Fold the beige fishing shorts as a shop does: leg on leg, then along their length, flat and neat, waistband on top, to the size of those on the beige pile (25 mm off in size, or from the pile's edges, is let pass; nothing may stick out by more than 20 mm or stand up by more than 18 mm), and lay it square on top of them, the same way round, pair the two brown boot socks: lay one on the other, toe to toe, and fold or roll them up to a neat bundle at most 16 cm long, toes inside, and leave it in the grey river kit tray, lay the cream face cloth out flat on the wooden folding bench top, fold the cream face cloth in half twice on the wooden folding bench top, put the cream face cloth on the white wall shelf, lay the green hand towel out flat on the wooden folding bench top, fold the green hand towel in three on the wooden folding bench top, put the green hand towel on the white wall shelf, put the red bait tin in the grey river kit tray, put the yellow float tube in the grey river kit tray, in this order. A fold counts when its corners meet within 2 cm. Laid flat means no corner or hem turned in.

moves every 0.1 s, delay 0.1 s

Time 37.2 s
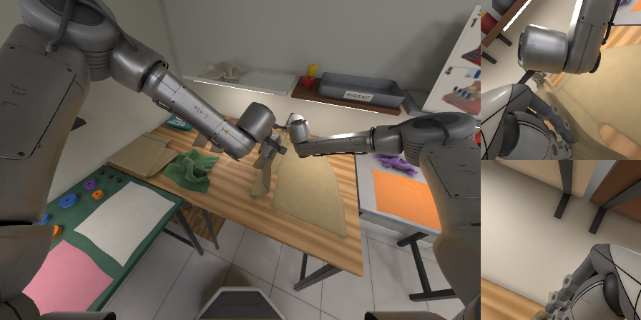C545 R560618428497586551539454580000t517539633i525550634m507550634r489551632e608554320 L522603360489599508441500419000t519450633i527437634m505440636r489443632e436507327 E500545

R479498512501499500500t506541478 L480499510500499500500t505461476 B489486495
R478499512t506541478 L479500511t505461476 B489486495
R478499512501499500500t506541478 L480499510500499500500t505461476 B489487495
R478499512501499500500t506541478 L480499511t505461476 B489487495
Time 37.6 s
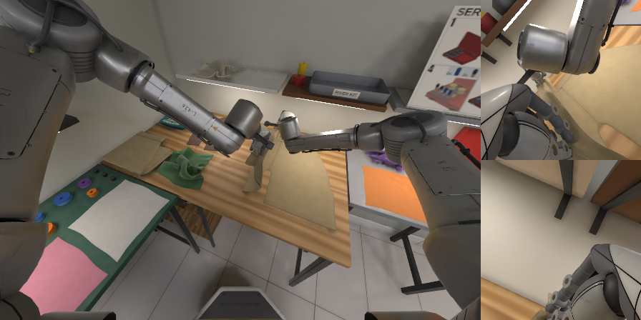C545 R551618433496586552538454580000t517539633i525550634m507550634r489551632e600556325 L514603365489599508442500418000t519450633i527437634m505440636r489443632e429508326 E500545

R478498511t506541478 L479499510500499500500t505461476 B489486495
R479498511501499500500t506541478e474505510 L480498510t505461476 B489486495
R480499511t506541478 L481499509500499500500t505461476 B489487495
R480498511500499500500t506541478 L481499509t505461476 B490488495
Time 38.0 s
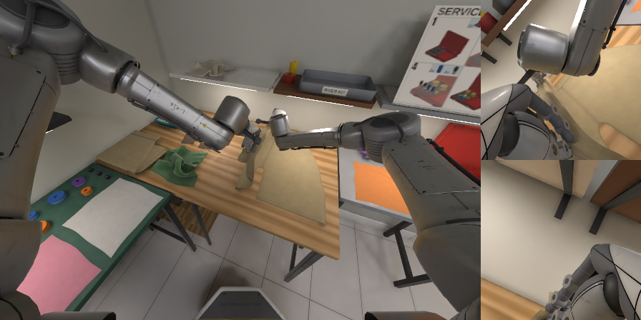C545 R542618439495585552537454580000t517539633i525550634m507550634r489551632e591558328 L506603370489599507443500418000t519450633i527437634m505440636r489443632e422508325 E500545

R479498510500499499500t506541478 L481499509500499500500t505461476e490500497 B490488495
R480498510t506541478 L482499509t505461476e491499497 B490488495
R482499509501499500500t506541478 L483499508500499500500t505461476e491501498 B490488495
R483498509t506541478 L483499507t505461476e490501498 B491489496
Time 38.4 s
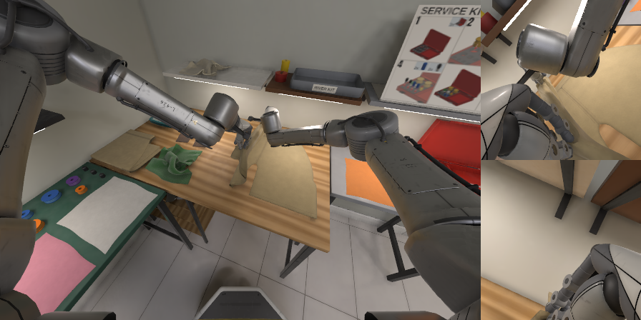C545 R533618444495586551536454581000t517539633i525550634m507550634r489551632e582559331 L499603374489599507444500417000t519450633i527437634m505440636r489443632e417508324 E500545

R484499508501499500500t506541478 L485499507t505461476 B492490496
R484499508t506541478 L485499507501499500500t505461476 B492490496
R485499507t506541478 L486499507t505461476 B492491496
R487498506t506541478 L488499505t505461476 B493491497
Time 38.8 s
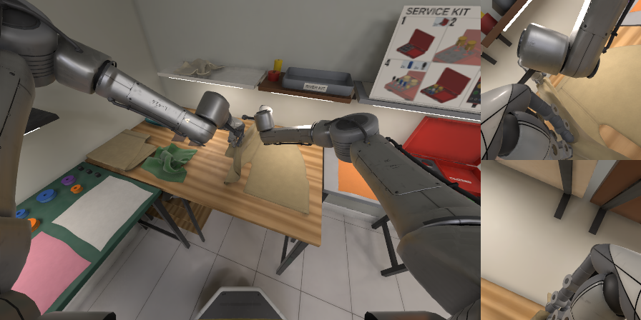C545 R526618448493586551535454582000t517539633i525550634m507550634r489551632e573562332 L493603378488599507446500416000t519450633i527437634m505440636r489443632e412509322 E500545

R488498505501499500500t506541478 L489498504t505461476 B494492497
R489499505t506541478 L489499504t505461476 B494493498
R491499504t506541478 L491499504500499500500t505461476 B495494498
R491498503t506541478 L492499503t505461476 B496495498
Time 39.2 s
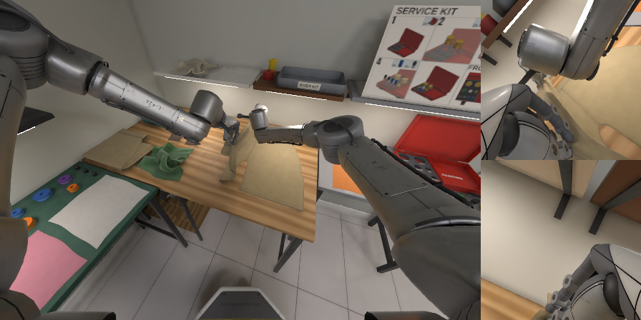C545 R520618451493585551534453582000t517539633i525550634m507550634r489551632e565564332 L487603381488599508446500416000t519450633i527436634m505440636r489443632e409509321 E500545

R494498503t506541478 L493499502t505461476 B496496498
R495499502t506541478 L494499501t505461476 B497496498
R497498500t506541478 L496499500t505461476 B498497499
R498499500t506541478 L498499500t505461476 B499498499
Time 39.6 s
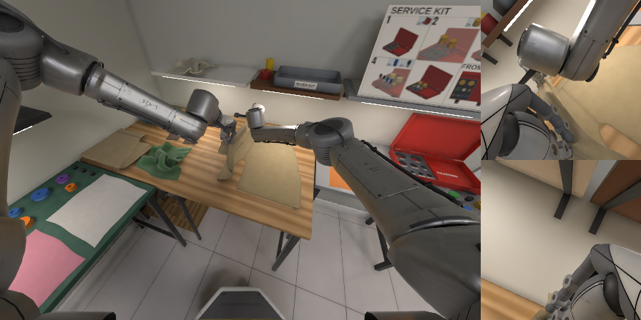C545 R518618452493585552534453582000t517539633i525550634m507550634r489551632e561565333 L485603382488599508447500415000t519450633i527436634m505440636r489443632e408509321 E500545

Rt506541478 Lt505461476
Rt506541478 Lt505461476
Rt506541478 Lt505461476
Rt506541478 Lt505461476
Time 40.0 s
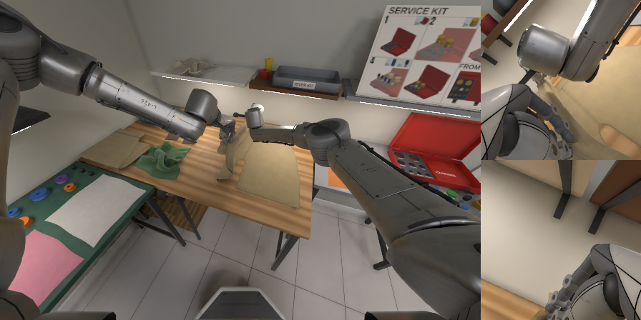C545 R517618453493585552534453582000t517539633i525550634m507550634r489551632e560566333 L484603382488599508447500415000t519450633i527436634m505440636r489443632e407509320 E500545

Rt506541478 Lt505461476
Rt506541478 Lt505461476
R501499498t506541478 Lt505461476
Rt506541478 Lt505461476
Rt506541478 Lt505461476
Rt506541478 Lt505461476
Rt506541478 Lt505461476
R501498498t506541478 L501496498t505461476
R503496497500499501500t506541478 L502488498t505461476
R506494496501499502500t506541478 L504479496501501501500t505461476
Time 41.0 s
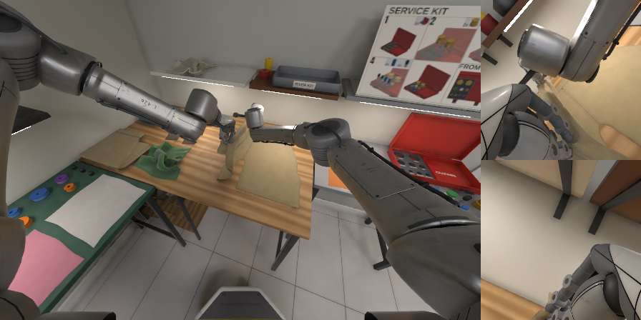C545 R517618453493585552534453582000t517539633i525550634m507550634r489551632e560566333 L484603382488599508447500415000t519450633i527436634m505440636r489443632e407509320 E500545

R510493495502499502500t506541478 L508469494501501502500t505461476
R512493494501498502500t506541478 L512464492501501503500t505461476
R514494493501498503500t506541478 L515466491502502503500t505462476e518472492
R515495493502498503500t506541478 L516472491502502503500t505462476e519477494
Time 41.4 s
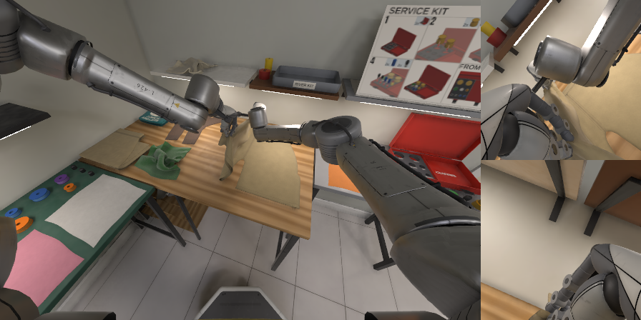C545 R519616451490584552533453582000t517539633i525550634m507550634r489551632e567564333 L487591381486599509446501416000t519449633i527436635m505440636r489443632e410500317 E500545

R516497494502498503500t506541478 L517481491501501503500t505462476
R517499494501498503500t506541478 L519490490501501504500t505462476
R518501494500498503500t506541478 L523496488502502504500t505463476
R519501494501498503500t506541478 L527499486503503504500t505463476
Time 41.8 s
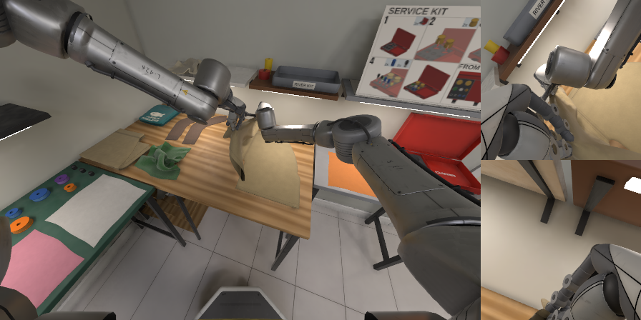C545 R525614449484583553533453582000t517539633i525550634m507550634r489551632e577562332 L494584378482598512445500417000t519448633i528436635m505440636r489443632e417493316 E500545

R520502493501499504500t506541478e519503494 L530500484503503504500t505463476
R521503492500499504500t506541478 L533501483503502505500t505463476
R522502492500498503500t506541478 L534502483503502504500t505463476e538497504
R522503493501498503500t506541478 L534503483503502504500t505463476
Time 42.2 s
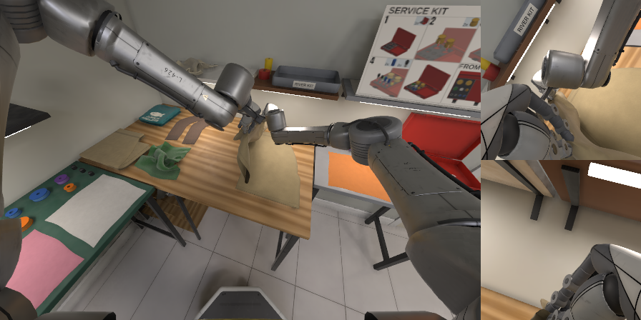C545 R532614446478582553533455583000t517539633i525550634m507550634r489551632e587562329 L506584373477596517442500418000t519448633i528436635m505440636r489443632e428492318 E500545

R520503493501499504500t506541478 L531504484503502504500t505463476
R519504493500499504500t506541478 L529506485503501504500t505463476
R518505494499498505500t506541478 L528509485503501504500t505463476
R518506494499498505500t506541478 L527513485503501504500t505463476
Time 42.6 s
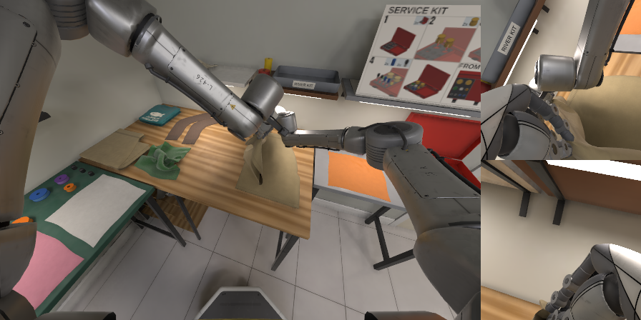C545 R540616443472581552534457584000t517539633i525550634m507550634r489551632e596563325 L518587368471593522441500420000t519448633i528436635m505440636r489443632e443492319 E500545

R517507493499499505500t506541478e511507493 L527516486503501504500t505463476e538510502
R517508493499499504500t506541478 L526518487503500504500t505463476
R516508494499498504500t506541478 L525520486503501504500t505463476
R516509494499498505500t506541478 L523521487503501504500t505463476
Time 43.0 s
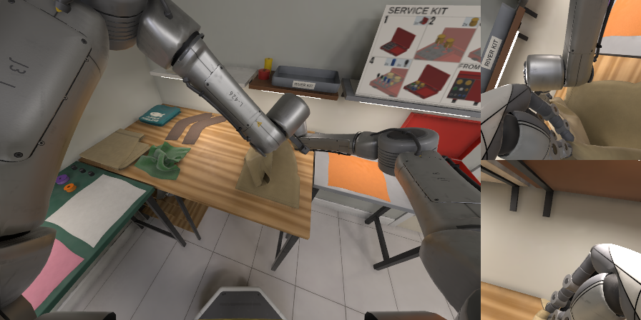C545 R548619440465580549534462586000t517539633i525550634m507550634r489551632e604566321 L531595363465590526441500420000t519448633i528436635m505440636r489443632e462497320 E500545

R515510494499499505500t506541478 L522522488503500504500t505463476
R516510494499499505500t506541478 L522523488503500504500t505463476e536519497
R515510494498499505500t506541478 L521523489504501504500t505463476
R515510493497499505500t506541478 L520523489504501504500t505463476
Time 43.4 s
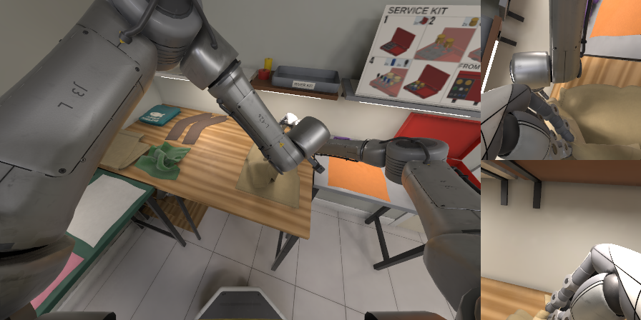C545 R553623438459578547535466587000t517539633i525550634m507550634r489551632e607570318 L539603360460587529440500420000t519448633i528436635m505440636r489443632e473503319 E500545

R514510494498499505500t505541478 L518524490503500504500t505463476e522535505
R514512494498499505500t505541478 L517526490503500504500t505463476e514546511
R513514494497499506500t505541478 L516528491503501504500t505463476e510552512
R513513494497499506500t505541478 L515527492504501503500t505463476e511551508
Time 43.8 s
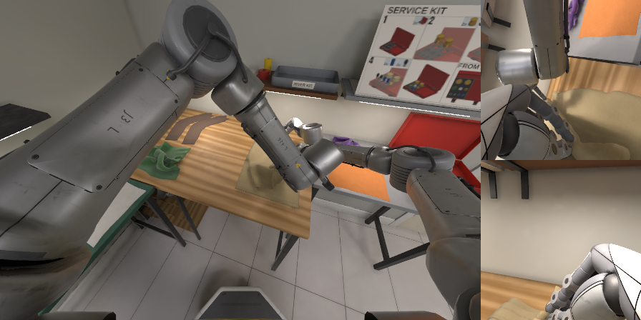C545 R560629435451576543536473589000t517539633i525550634m507550634r489551632e611575314 L547615356454582534440499420000t519448633i528436635m505440636r489443632e484521322 E500545

R510510494498499504500t505541478 L512522493503500503500t505463476e508544505
R507506496499499502500t505541478 L508515494502500502500t505463476e506534503
Rt505541478 L503507496t505463476e502519502
Rt505541478 Lt505463476e501509501
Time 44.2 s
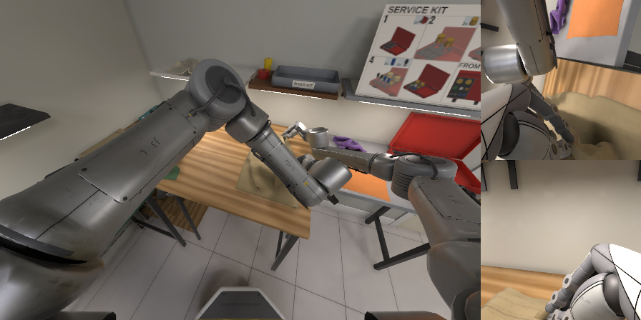C545 R564633434447575540536477590000t517539633i525550634m507550635r489551632e612578312 L552623354450579536440499420000t519448633i528437634m505440636r489443632e486533323 E500545

Rt505541478 Lt505463476
Rt505541478 Lt505463476
Rt505541478 Lt505463476
Rt505541478 Lt505463476
Rt505541478 Lt505463476
R498499500t505541478 Lt505463476
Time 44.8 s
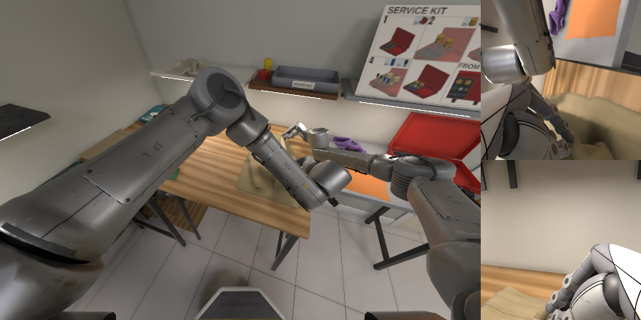C545 R564633434447575540536477591000t517539633i525550634m507550635r489551632e612578312 L552624354451579537440500420000t519448633i528437634m505440636r489443632e486534323 E500545

Rt505541478 Lt505463476
Rt505541478 Lt505463476
Rt505541478 Lt505463476
Rt505541478 Lt505463476
R497496499t505541478 L497494499t505463476e495504503
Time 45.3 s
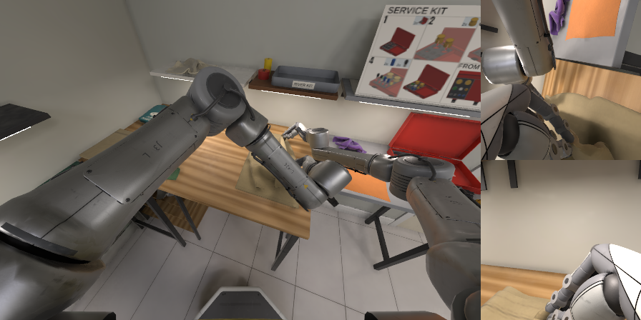C545 R564633434447575540536477591000t517539633i525550634m507550635r489551632e612578312 L552624354451579537440500420000t519448633i528437635m505440636r489443632e486534323 E500545

R495493500501501499500t505541478 L495488500499500499500t505463476e485506508
R492489501502501497500t505541478 L490481503498500498500t505463476e479500510
R489487501502501496500t505541478 L486475504498500497500t505463476
R487486501502501495500t505541478 L484472504498500496500t505463476
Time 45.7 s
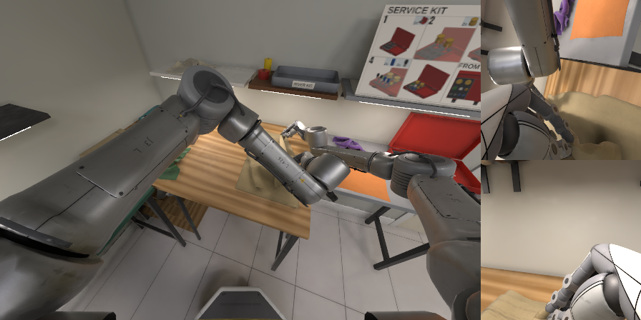C545 R561631434449575541536475590000t517539633i525550634m507550635r489551632e612577312 L549618355452581535440500420000t519448633i528437635m505440636r489443632e480535326 E500545

R486486501503501495500t505541478 L484472504497500496500t505463476
R486486501503502495500t505541478e492490509 L484473505497500497500t505463476
R486487501503501495500t505541478e491489510 L483473506497500497500t505463476
R486487502503501495500t505541478e490491509 L482474506497500496500t505463476
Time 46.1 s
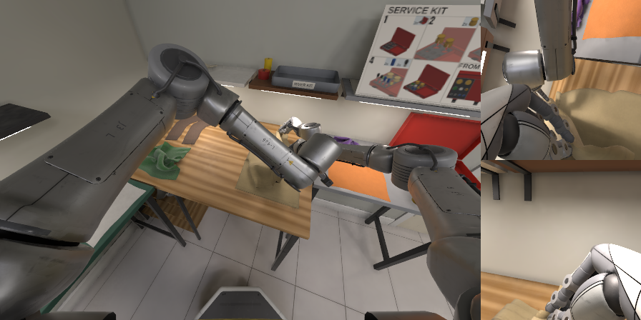C545 R557625435455577545536469588000t517539633i525550634m507550634r489551632e611572315 L543607358457584533440500420000t519448633i528437635m505440636r489443632e469527329 E500545

R485488502502501495500t505541478 L481475506497500496500t505463476
R484489502502501495500t505541478 L480476506497500497500t505463476
R484489502502502496500t505541478 L480476506497500497500t505463476e474485500
R484489502502502496500t506541478 L480476506497500497500t505463476
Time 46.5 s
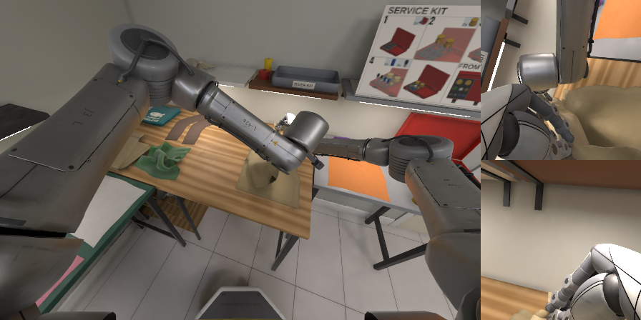C545 R551621437461579548534464587000t517539633i525550634m507550634r489551632e608567318 L536597361462588529440500420000t519448633i528436635m505440636r489443632e457521330 E500545

R484489503502501496500t506541478 L479476505498500497500t505463476
R483490503502501495500t506541478 L477476505498499497500t505463476
R482490503501502495500t506541478 L476477504498500497500t505463476
R482491503501502496500t506541478 L474478504497500497500t505463476
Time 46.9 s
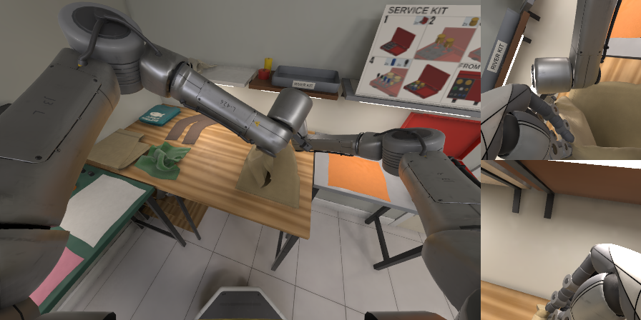C545 R544617438467580551534460585000t517539633i525550634m507550634r489551632e604564321 L527588364466590526440501420000t519448633i528436635m505440636r489443632e445514330 E500545

R481492503502502496500t506541478 L473481504497500498500t505463476e470490495
R482494503502502496500t506541478 L473486504497500498500t505463476e471493495
R482494503501502496500t506541478 L473490504498500497500t505463476e470497495
R482496503501502496500t506541478e478497510 L472493504498500497500t505463476
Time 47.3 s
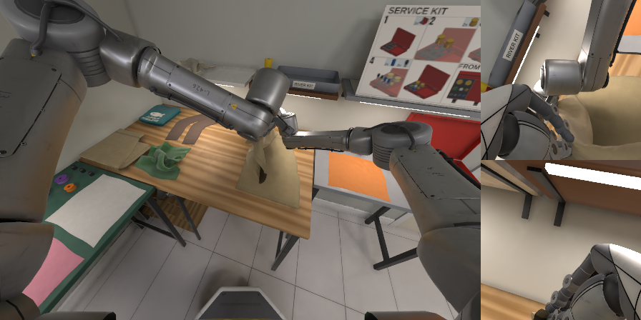C545 R537614439472581552534457584000t517539633i525550634m507550634r489551632e598562325 L516581367470592523440500420000t519448633i528436635m505440636r489443632e431510328 E500545

R481497503501502496500t506541478 L471495505498500498500t505463476
R481497503501502496500t506541478 L470496505497500498500t505463476
R482498503501502496500t506541478 L469496506497500497500t505463476
R485498503501502496500t506541478 L473496505t505463476
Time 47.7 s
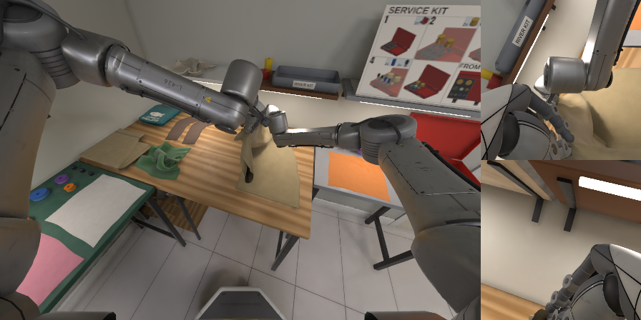C545 R529613440478582553533455583000t517539633i525550634m507550634r489551632e591560328 L505580369473594520440500420000t519448633i528436635m505440636r489443632e418510325 E500545

R488499502t505541478 L479498503499500498500t505463476
R494500501501501499500t505541478 L488498500499500499500t505463476
Rt505541478 L495498499t505463476
Rt505541478 Lt505463476
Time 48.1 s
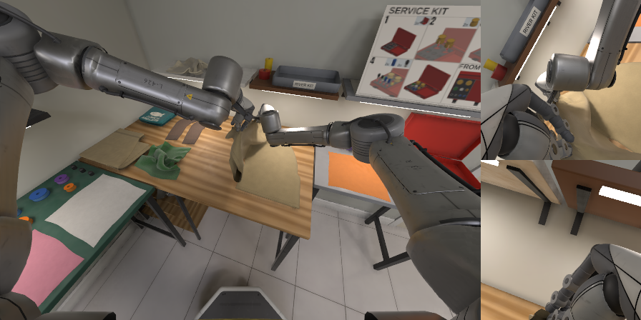C545 R525613441481582554533454582000t517539633i525550634m507550634r489551632e586560330 L497579371476595519440501420000t519448633i528436635m505440636r489443632e409512322 E500545

Rt505541478 Lt505463476
Rt505541478 Lt505463476
Rt505541478 Lt505463476
Rt505541478 Lt505463476
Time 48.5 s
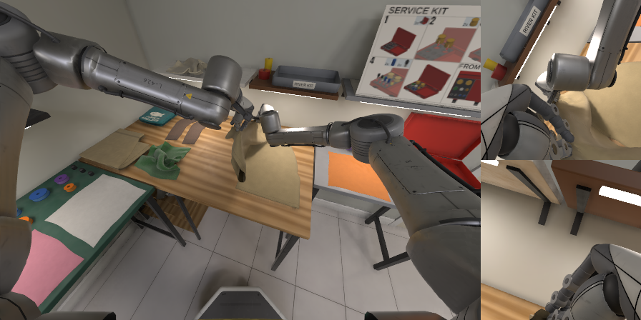C545 R525613441481582554533454582000t517539633i525550634m507550634r489551632e585560330 L497579371475595519440500420000t519448633i528436635m505440636r489443632e408511322 E500545

Rt505541478 Lt505463476
Rt505541478 Lt505463476
Rt505541478 Lt505463476
Rt505541478 Lt505463476
